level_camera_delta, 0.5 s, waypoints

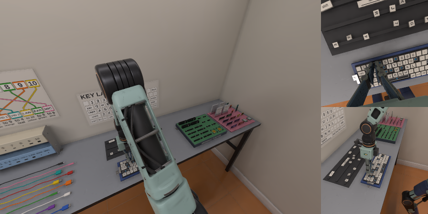R -186 679 451, 1 100 -1, 90 0 43, 7. Camera 716, 0 56 83, 100 0 0

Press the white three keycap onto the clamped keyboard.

R471478525500499500542
